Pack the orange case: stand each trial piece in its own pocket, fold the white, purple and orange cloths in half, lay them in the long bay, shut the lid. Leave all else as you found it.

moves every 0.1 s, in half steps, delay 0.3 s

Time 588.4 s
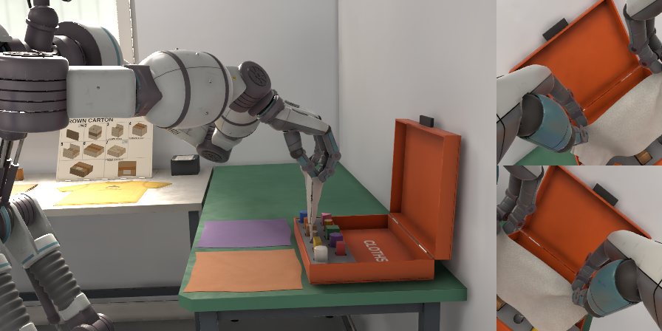C510 R538556541517598503597482518000t523561650i530576653m506571654e420503455 L539556585517598497403517516000t523447653i530426654m505436655e475557691

hold
hold
hold
Rm500498499
hold
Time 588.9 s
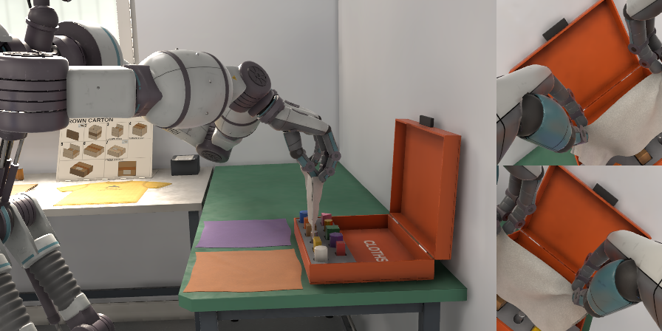C510 R538556541517598503597482518000t523561650i530576653m506571654e420503455 L539556585517598497403517516000t523447653i530426654m505436655e475557691

hold
hold
hold
hold
hold
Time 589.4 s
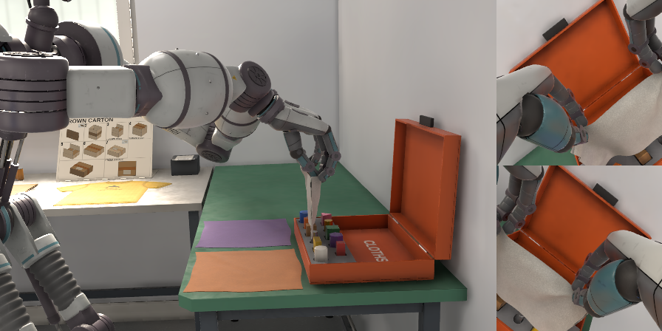C510 R538556541517598503597482518000t523561650i530576653m506571653e420503455 L539556585517598497403517516000t523447653i530426654m505436655e475557691

hold
hold
hold
hold
hold
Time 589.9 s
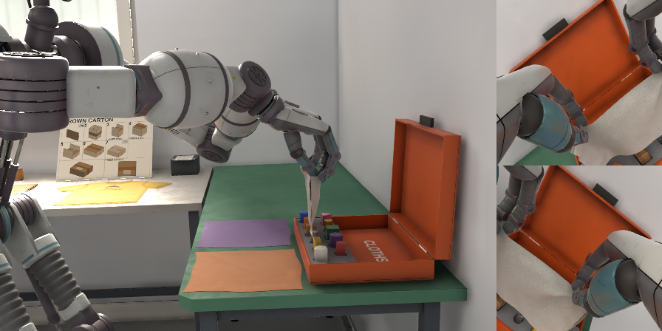C510 R538556541517598503597482518000t523561650i530576653m506571653e420503455 L539556585517598497403517516000t523447653i530426654m505436655e475557691

hold
hold
hold
hold
hold
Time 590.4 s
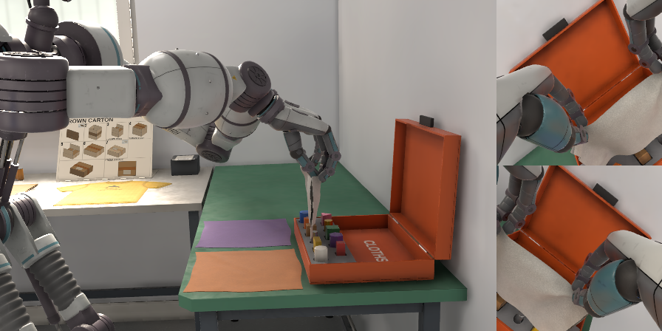C510 R538556541517598503597482518000t523561650i530576653m506571653e420503455 L539556585517598497403517516000t523447653i530426654m505436655e475557691

hold
hold
hold
hold
hold
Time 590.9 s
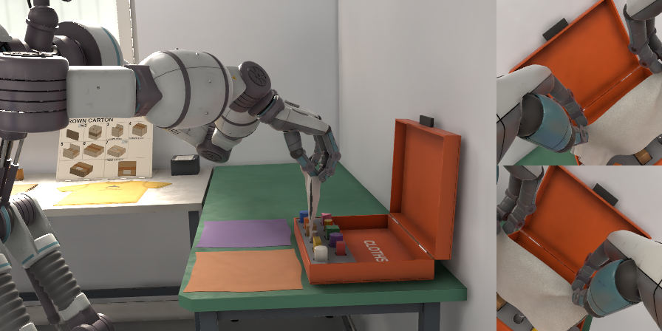C510 R538556541517598503597482518000t523561650i530576653m506571653e420503455 L539556585517598497403517516000t523447653i530426654m505436655e475557691

hold
hold
hold
hold
hold
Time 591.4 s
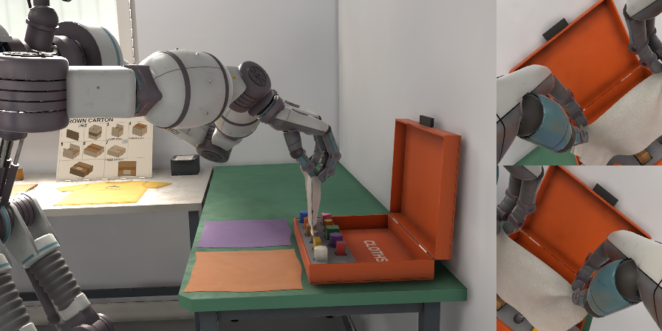C510 R538556541517598503597482518000t523561650i530576653m506571653e420503455 L539556585517598497403517516000t523447653i530426654m505436655e475557691

hold
hold
R502506499 L502506499
R504514500 L504512500
R508522499 L509520501
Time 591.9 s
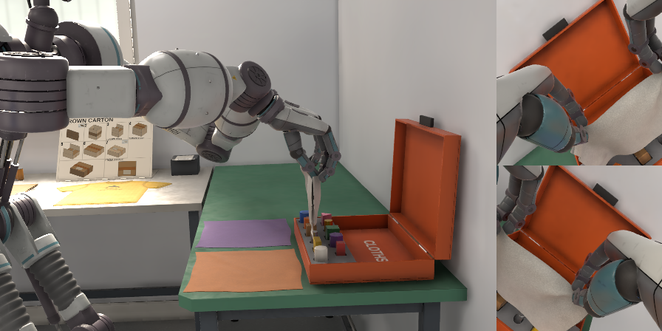C510 R538556541517598503597482518000t523561650i530576653m506571653e420503455 L539556585517598497403517516000t523447653i530426654m505436655e475557691

R511524500e507508506 L511524500
R513530500e507508508 L513530500
R515532501 L515532501
R515532501 L518530502
R518530502 L517532500
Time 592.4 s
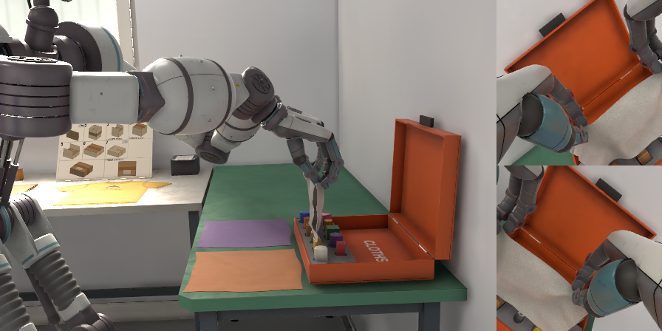C510 R540561541517598503597483518000t523561650i530576653m506571653e421505456 L540561585517599498403517516000t523447653i530426654m505436655e474558692

R519528499 L519528499
R520528501 L520528501499500498500
R522528500501500497500 L522526500
R524524502 L522528502499500498500
R525524499 L524524502
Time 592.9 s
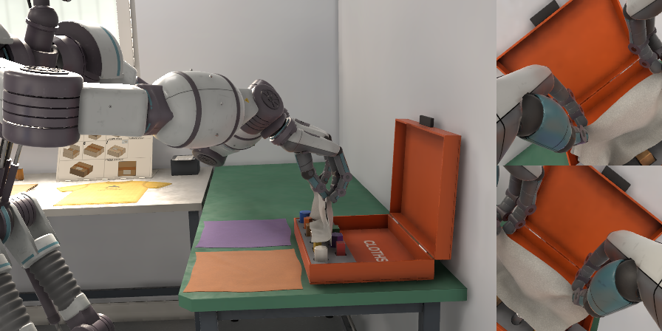C510 R545569541517599503597483518000t523561650i530576653m506571653e423509459 L545569585517599498403517516000t523447653i530426654m505436655e472560692

R525524499501500497500e512510515 L526524501499500496500e499500503
R524524502e512510515 L525524499
R526524501500500496500e512512515 L523524500
R526524501e513514517 L524522502499500498500
R525524499 L526522501
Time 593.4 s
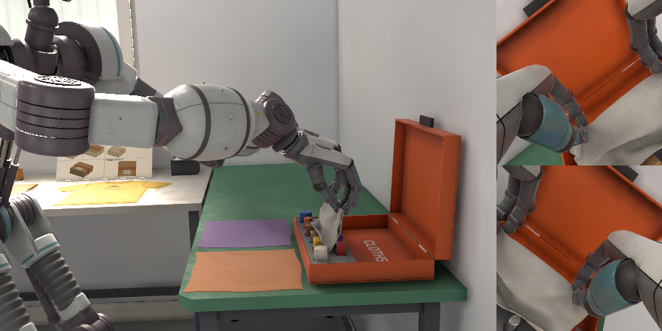C510 R551576541518598504597481518000t523560650i530576653m506571653e426513463 L552576585519598497403519516000t523447653i530426654m505436655e470561692

R526520501499500498500 L526522501499500496500
R526524501500500496500 L526524501
R525524499 L526524501499500496500
R526522501500500496500 L526522501
R526520501 L526522501499500496500
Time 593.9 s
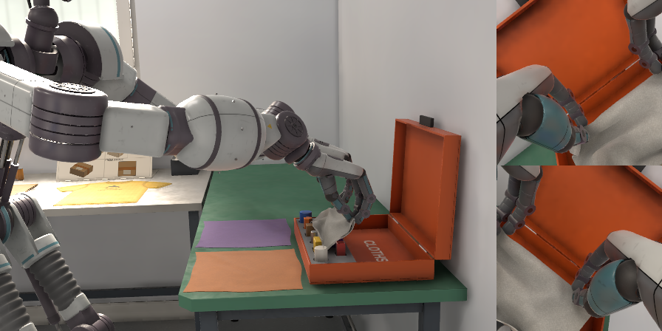C510 R558582541520598504596480518000t523561650i530576653m506571653e430516467 L558582585520598497403521516000t523447653i530426654m505436655e470562691

R526522501500502496500 L526522501500500496500
R526522501 L526522501500500496500
R526524501500500496500 L526522501499500496500
R527522498500500496500 L526522501498500494500
R526524501500500496500 L526524501
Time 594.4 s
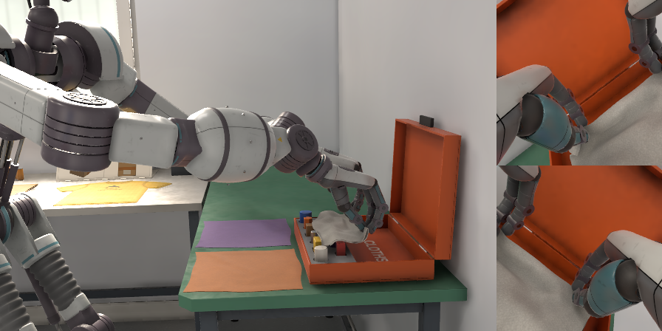C510 R565588542523597504596476518000t523561650i530576653m506571653e433521472 L566588585523597497404523516000t523447653i530426654m505436655e470564690

R524522502500500496500e510510520 L523524500499500496500
R523524500500500496500e510512520 L523524500498500494500
R523524500502500493500e508518521 L522526502500500494500
R522528500502500493500 L522528502500500494500
R523524500500500494500 L523524500500500494500
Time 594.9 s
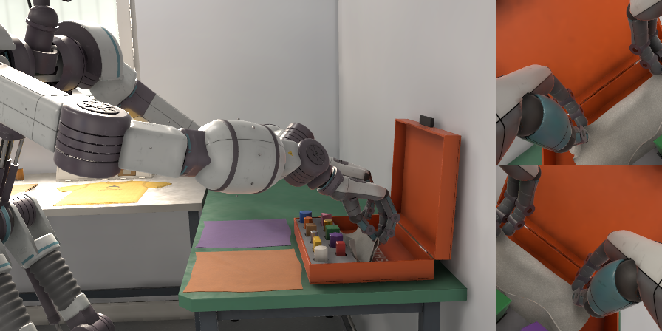C510 R572594541526596505595473518000t523561650i530576653m506571653e436524478 L573594585526596495405527516000t523447653i530426654m505436655e469566688

R524526502500500494500 L523524500498500494500
R522524500502500493500 L522522500498500494500
R519520499 L518520502500500494500
R515512501500500496500 L513514500e502500499
R509508501 L509508501499500496500
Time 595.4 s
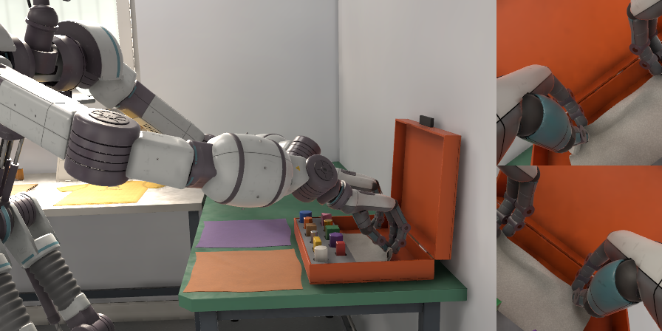C510 R579602542532595506593468518000t523561650i530576653m506571653e438530485 L580601585531595495406532515000t523447653i530426654m505436655e468568685

R504506499 L507502502
hold
hold
L500502500
hold
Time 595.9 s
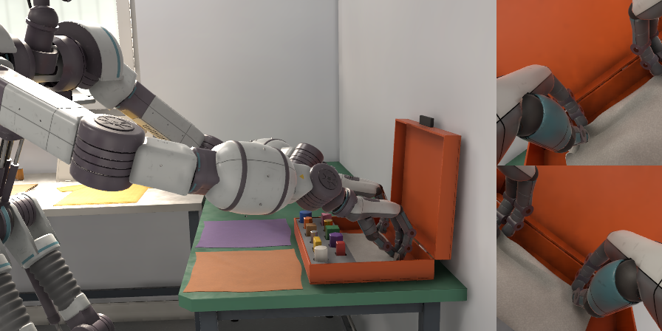C510 R582604542533594506592466518000t523561650i530576653m506571653e439532487 L582603585534594494407534515000t523447653i530426654m505436655e468568685

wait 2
Rt499501500m500499500 Lt500491497m501504498
Rt499492501i500499500m500502500 Lt499500499i500501500m501497499
Rt499484502i500501501m500505501 Lt499510500i500499501m500490500
Rt499481502m500506501 Lt498514500i500498501m500488500
Rt499485502i500501501 Lt498513500m500490500
Lt499506500m500496500
hold
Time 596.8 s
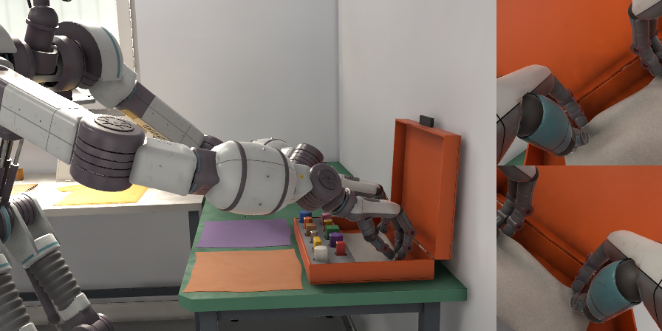C510 R582604542534594506592466518009t522547652i530577654m506575654e439532487 L582603585534594494407534515007t522454653i530425654m506428655e468568685

hold
hold
hold
Rt500498500
R500500500
R501496502501500502500 L500498500501500502500
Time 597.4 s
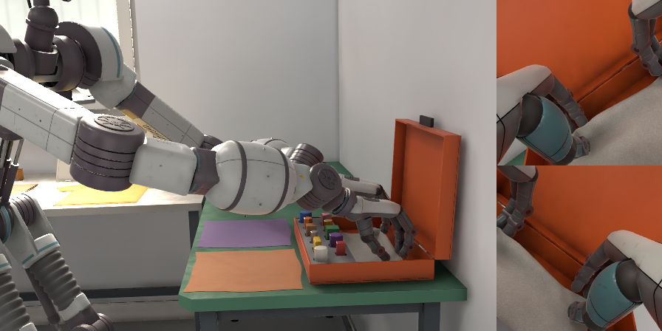C510 R582604542533594506592466518017t521540653i530577654m506577655e439532487 L582603585534594494407534515016t521460653i530424655m506423655e468568685

R500492506500500504500 L498496501501500504500
R502486510499500509500 L499492503501500504500
R500484513498500511500t500501500 L499490503500500506500
R501480515496500512500 L497484503500500513500
R497484514497500514500 L495482504503500518500
R495484510496500518500 L493480503504500522500
R490490508495500521500e522460519 L487486500505500524500
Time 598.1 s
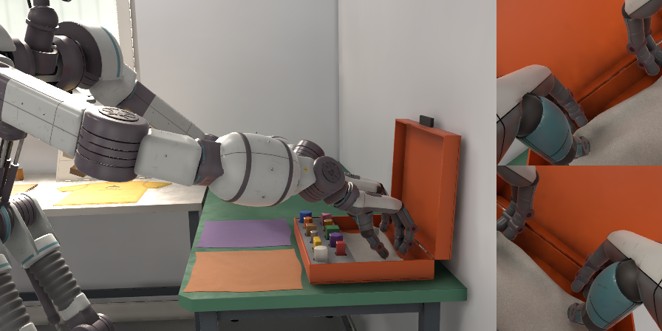C510 R581601544527596505594472518018t521538653i530577654m506577655e443526489 L582602586530595495406530516016t521460653i530424655m506424655e470566685

R490492508495500521500e520466520 L487492499505502524500
R489496504496500518500 L487496500503502520500
R492500501497500514500 L491500499501500515500
R494500502499500509500 L496498500501498508500
hold
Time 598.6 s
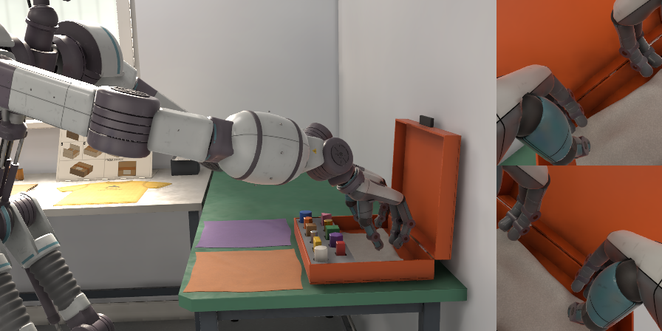C510 R579598546513599502597487518017t521539653i530577654m506577655e447519493 L578598586513599498402513517016t521460653i530424655m506424655e475562683

L498500501501500502500
hold
hold
R499502498 L500502500
R497504497 L497504499
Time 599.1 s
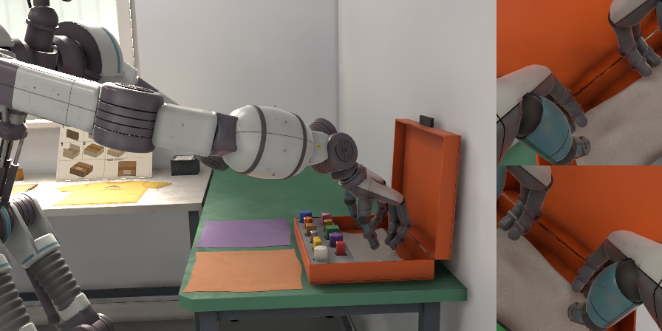C510 R577598547506600501598494519017t521539653i530577654m506577655e448518494 L577598587505600499401505516016t521460653i530424655m506424655e476561681

R493508498 L494508500
R491510499 L491510499
R491512499 L491512499
R490512497 L491512499
R490514497 L492512501
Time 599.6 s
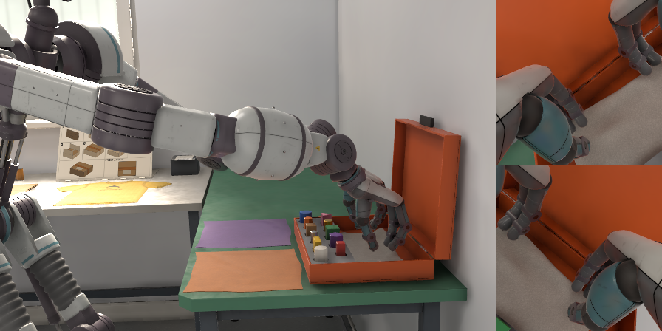C510 R577599546506600501598494518017t521539653i530577654m506577655e448518494 L576599587505600499402505516016t521460653i530424655m506424655e476561681

R493514498 L492512501
R496514500 L496514500
R499514498 L499516498
R504512499 L504514499
R509510501 L508510499
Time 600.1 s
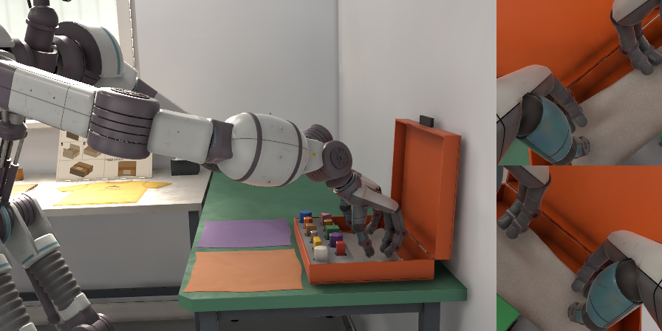C510 R574603546506600501598494518017t521539653i530577654m506577655e446520492 L573603587505600499401505516016t521460653i530424655m506424655e474563682

R511506500 L511506502
R511504502 L511502502
R511504500 L509500501
L508502499
R504504499t500499500
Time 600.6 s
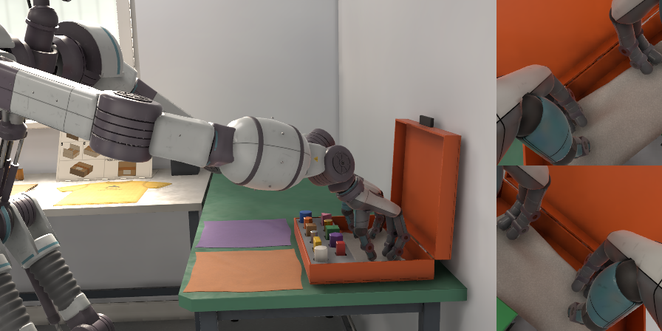C510 R576605545505600501598494518017t521539653i530577654m506577655e447522495 L575605587505600499402505517016t521460653i530424655m506424655e474564681

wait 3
Lt501500500
hold
hold
L502502499
hold
Lt500500501
Rt500500501
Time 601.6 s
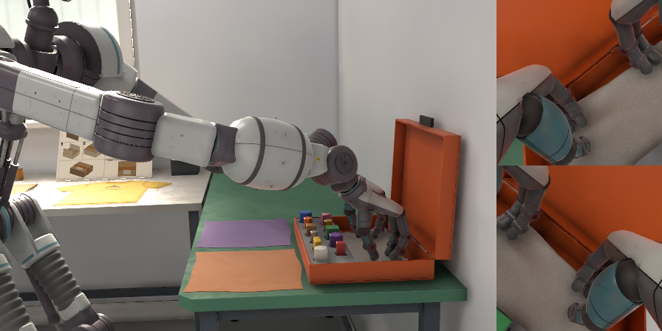C510 R577605546505600501598494518018t521538653i530577654m506577655e448522496 L576605586505600499401505516016t521460653i530424655m506424655e475564680

L500502500
R497504499 L496504500
R496504500 L491504499
R493504498 L487504500t501501500
R493504498t500499500e500492494 L485504501t501502500
R493504498e500492494 L483504500
R493504498t500497500e497498493 L485504499t500503500
R493504498 L485504501t500503500
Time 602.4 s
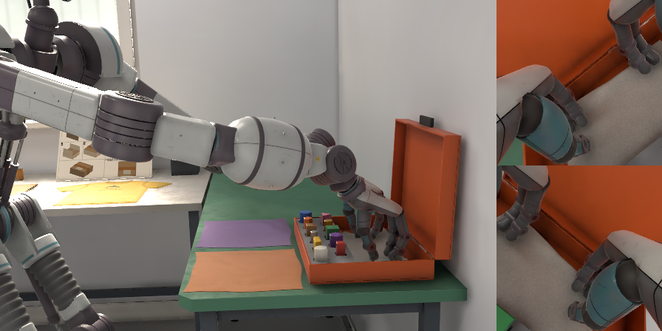C510 R576605546506600501598494518016t521540654i530577654m506577655e447522495 L575605586505600499402505517014t521458653i530424655m506424655e474564681

R494504500 L487502500
R496502500t500497500 L491502499
R496500500t500496500 L494500500t500503501
R498492501 L497490499e505492507
R500480500 L502480499
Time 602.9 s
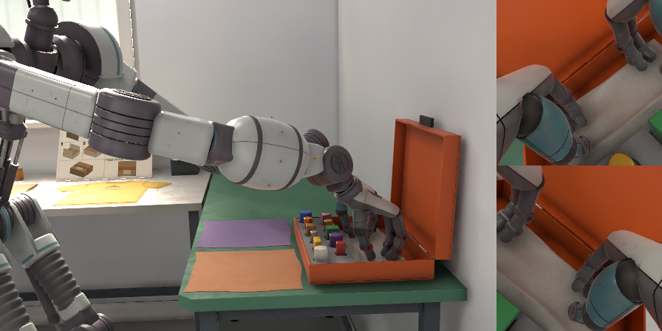C510 R575605545506600501598494518016t521540653i530577654m506577655e447521493 L571605586505600499402505516015t522460653i530424655m506424655e472565683

R511472500 L515472499t499500500
R519474499t501504499i500498499m500498499 L528476500t500498500
R524486502t500501500i500500501m501500500 L539484500
R522494502t500501500i500499500 L543494501
R513498501t500503500i500498500m500499500 L528498500
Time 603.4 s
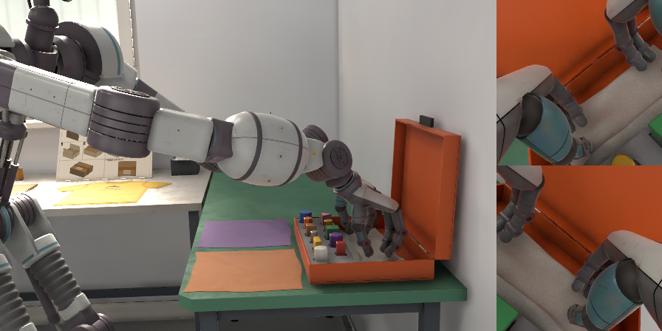C510 R575601545506600501598494518020t521536653i530577654m506577655e447519492 L571602586505600499402505516018t521462654i530424655m506424655e474563684

Rt500501501i500501500m499501500
hold
Ri500502500m500501500
hold
hold
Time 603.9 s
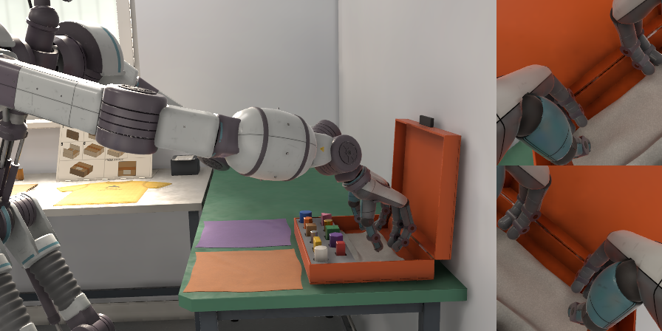C510 R579599545505600501598495518016t521539653i530576655m506577654e449518496 L579600586505600499401505516016t522460654i530424655m506424655e477561680

R503504501
hold
hold
R500500500
hold
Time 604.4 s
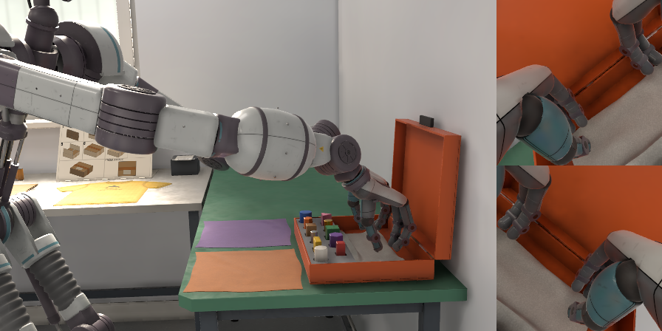C510 R579599546505600501598494518018t521539654i530577654m506577654e449518496 L579600586505600499401505516016t522460654i530424655m506424655e477561680

hold
R504502499498500501500t500497499i500503500m500503500 L504502500t500502500i500497500m500498500
R509504495499500503500 L506504500t500505500i500494500m500495500
R511504494t500497500m500503500 L506506500501500502500m500495500
R510506492i500501500 L507508502
R510504492 L507506502499500503500
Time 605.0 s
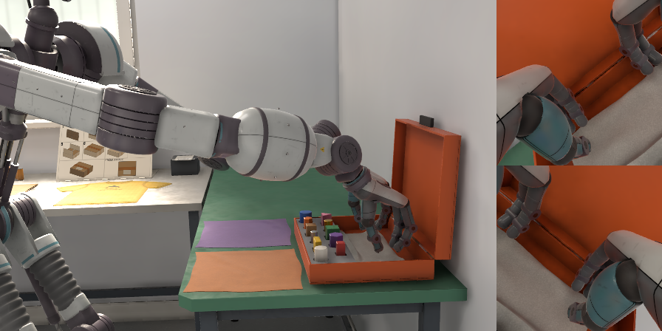C510 R580600545505600501598495519020t521538653i530579654m506579654e449519497 L579600586505600499401505516018t521461654i530423655m506422655e477561680

R508504493 L506508500
R506508498501500502500 L504510499
R502516499 L500516500
R500518500 L500518500
R501516497 L500516500
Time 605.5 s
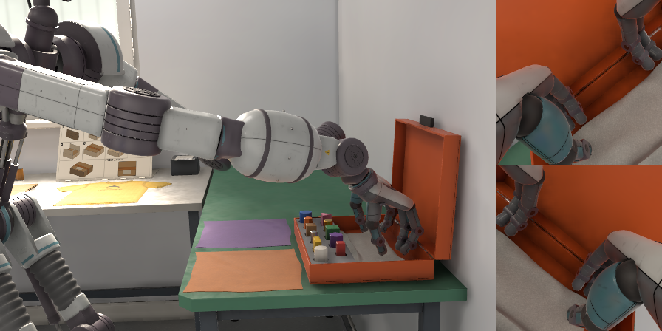C510 R582601543504600501598496518025t521535653i530580654m506581654e450520500 L581602586503600499401503516027t521465654i530418655m506418655e478561679

R502512499 L500510500
R500512500 L502510499
R500510500498500501500 L502508499
R502508499m500503501
L503504501
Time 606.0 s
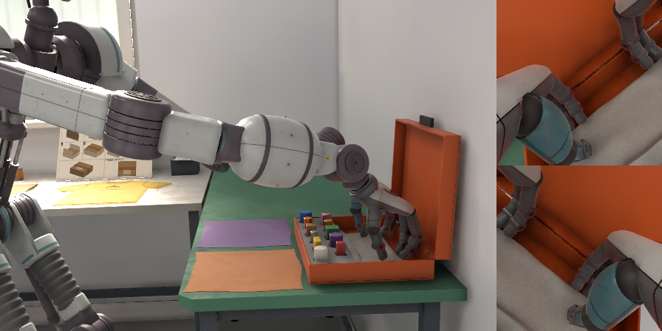C510 R582604543504600501598496518023t521535653i530580654m506579654e450522502 L581605587504600499401504517026t521465654i530418655m506419655e477562678

R502506499m500504502 Lt500501499m500498500
Rm500505502
hold
Rm499505501
Rt500503500i500499500m500500501 Lt500499501i500502500m500500501
Rt500506500i500495500m500495500 Lt500496501i500505500m500504501
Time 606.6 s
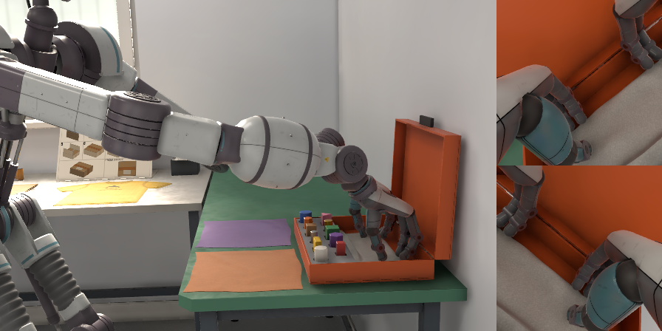C510 R582605543505600500598495518024t521535653i530580654m506579655e450522502 L581605586504600499401504517027t521466653i530418655m506419654e476562678

Rt500506500 Li500505500
Rt500506500i500495500m500494500 Lt500494500i500506500m500506500
Rt500505500i500495500m500494500 Lt500493500i500506500m500506500
Rt500505500i500495500m500494500 Li500506500m500506500
Rt500506499i500495500m500493499 Lt500494499i500506499m500506499
Rt500507499i500494500m500493499 Lt500493499i500506499m500506499
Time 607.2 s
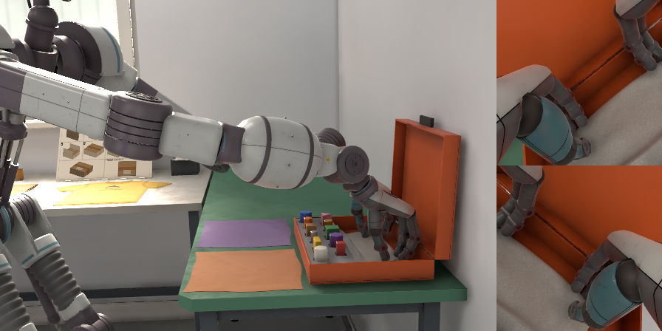C510 R582605543504600500598496518012t521542654i530575655m506573655e450522502 L581605587503600499401504516016t521462654i530425655m506424655e477562678

Rt500507499i500494500m500493499 Li500506500m500506500
Rt500502499i500493499m500493499 Lt500495500m500506500
Ri500493499m500494499 Lt500494500i500505500m500507499
Rt500502499i500496499m500499499 Lt500494500i500506499m500507499
Rt500508498i500497498m500499498
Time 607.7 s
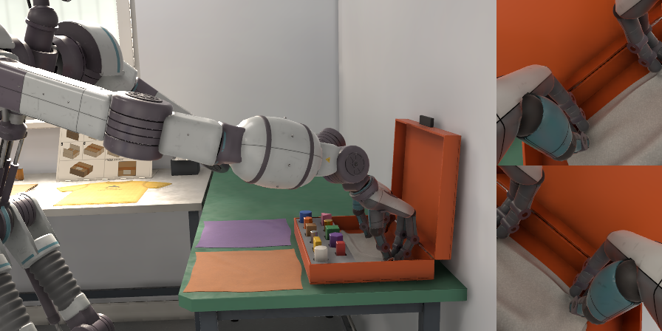C510 R582605544504600500598496518000t522547654i530568655m506566655e451522503 L581606587503600499401504516002t521454654i530433655m506432656e477562678

Rt500513496i499495497m500498498 Lt501491498i499505499m500505498
Rt501514496i499493497m501496498 Lt501487496i499507498m501506497
Lt501484494i499509496m501508496
hold
hold
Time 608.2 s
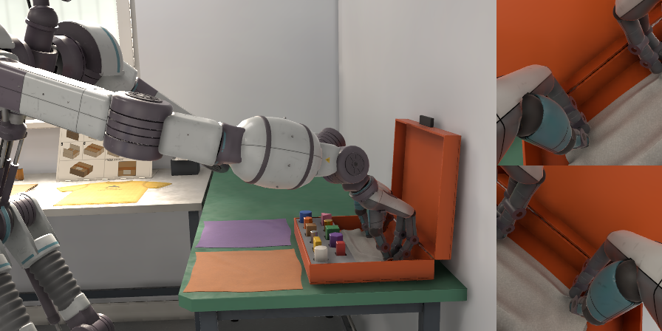C510 R582605544504600500598496518000t522548653i530565654m506564654e450522503 L581605586504600499401504517000t521451654i530439655m505436656e477562678

hold
hold
hold
R499496498 L500498500
R497490499e501486491 L498492501
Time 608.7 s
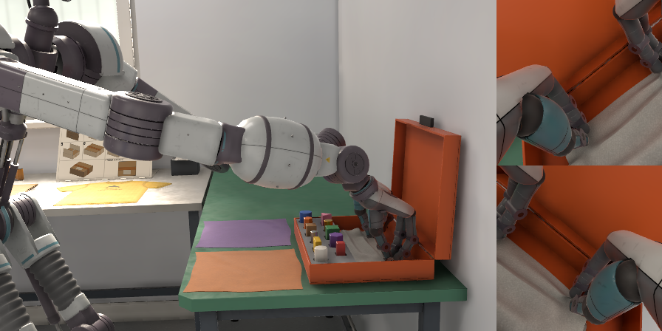C510 R582605544504600500598496518000t522548653i529565654m506564654e450522503 L581605586504600499401504517000t521451654i530438654m506437656e477562678

R497486499 L498486501
R498484501 L498482501
R498484501t501509497 L497482499
R498484501 L497484499
R498484501 L497486499
R498486501 L498486501
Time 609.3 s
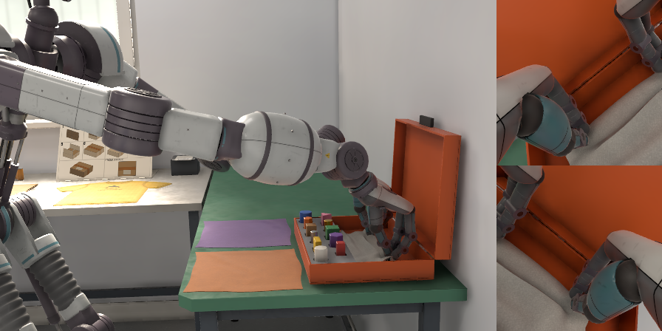C510 R582603543504600500598496518000t521551652i529564654m506561653e450520501 L581603587503600499401504516000t521451654i530438654m506437655e477562678

R498486501 L498484501
R496486500 L498484501e507490506
R496484500 L497486499
R497486499 L497486499
R500490500t501506498i500495498m499500500 L498490501
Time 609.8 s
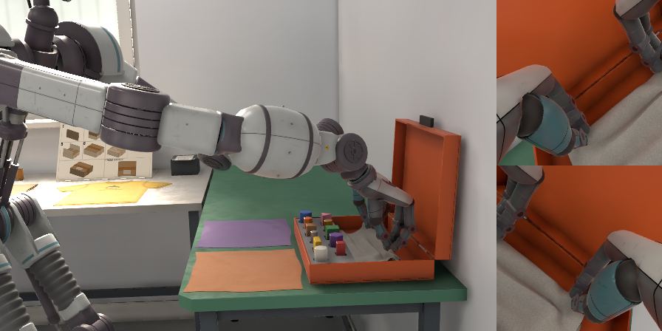C510 R581598543504600500598496518000t521551652i529564654m506561653e450518499 L580599587504600499401504516000t520450653i530439654m506438655e478561679

Rt501500500i500499500m499502501
Rt500499500
Ri500499500
hold
Rt501502499
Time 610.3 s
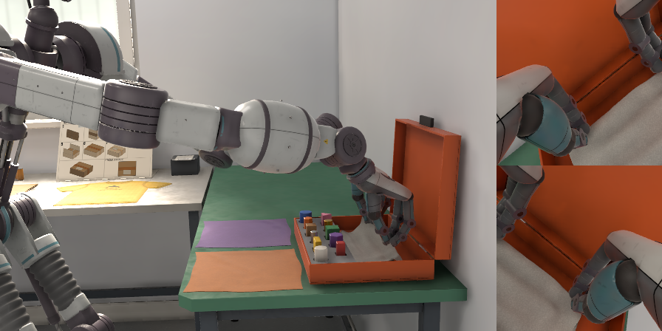C510 R581595543504600500598496518000t521551652i530565655m506562653e450516497 L579596587504600499401504516000t520450653i530438654m506438655e478559680

R498500501t501504499i500497499
L497498499
Rt501502500i500498499
L500500500
hold
R500500500
hold
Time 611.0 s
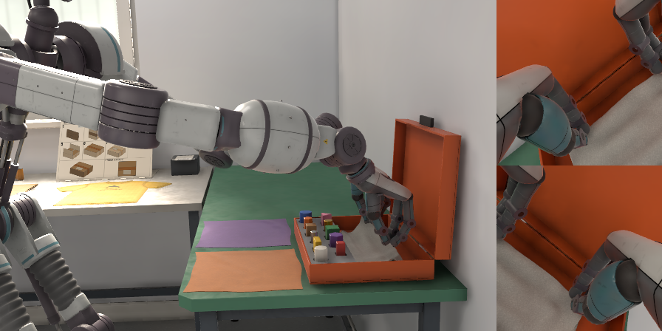C510 R580595543504600500598496518000t521550653i530565655m505563654e450516497 L579596586504600499401504516000t520450653i530438654m506438655e478559680

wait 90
R496502500 L502502499501500497500
R494506500 L503502501500500496500
R492510501501500497500 L503504501500500494500
R488510502 L504504500499500492500
R487512500 L506506500498500490500
R487512499499500498500 L506506500498500490500
